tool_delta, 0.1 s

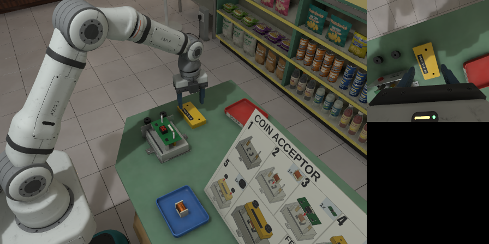R 1 737 870, 1 100 1, 96 -1 28, 68. Base. Camera 807, -3 69 72, 100 4 0

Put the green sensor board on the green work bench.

R498497475500500518500 B500500500
